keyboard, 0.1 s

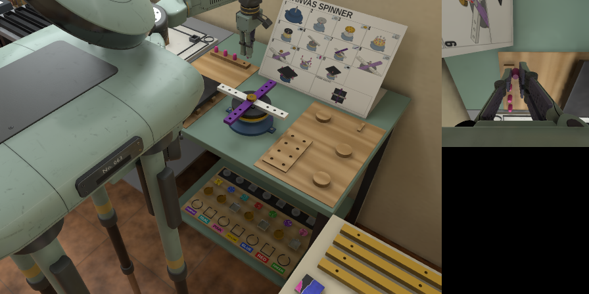R 90 746 1231, 1 100 1, -62 1 -79, 14. Base. Camera 836, -1 71 70, 100 1 0

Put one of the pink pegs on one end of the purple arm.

> d7 r10 s20 x7
